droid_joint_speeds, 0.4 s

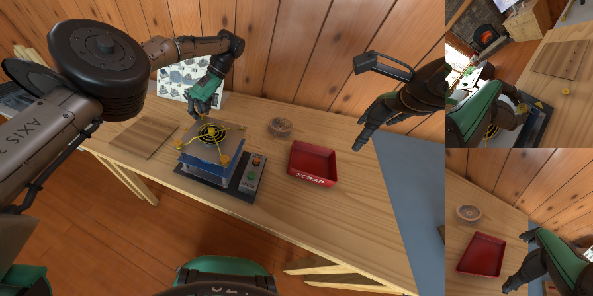R joints 84 81 -63 132 -120 97 -100, 442 -323 220, 0 0 -100, 82 -57 0, 96, tips 15 -12 123, 21 106 124, 4 106 125, -13 107 122, -28 104 102. L joints 110 -4 -124 35 112 -116 159, 575 110 167, 2 0 -100, 62 -78 1, 19, tips 15 -29 125, 24 -63 125, 7 -64 125, -10 -43 56, -22 -42 51. Torso joints 233. Base. Head 4 41. Camera 143 6 481, 65 5 -75, 7 -100 -1

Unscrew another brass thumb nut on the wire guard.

[0.00, -0.01, 0.00, 0.00, 0.00, 0.00, 0.00, 0.00, 0.000, 0.000, 0.000, 0.000, 0.000, 0.000, 0.000, 0.000, 0.000, 0.000, 0.000, 0.000, 0.000, 0.000, 0.000, 0.12, 0.13, 0.01, 0.40, -0.15, 0.16, -0.23, 0.74, -0.001, 0.026, 0.006, 0.001, -0.012, 0.003, 0.000, -0.015, 0.003, 0.000, 0.000, 0.000, 0.000, 0.000, 0.000, 0.000, 0.000, 0.000, 0.000, 0.00, 0.00]
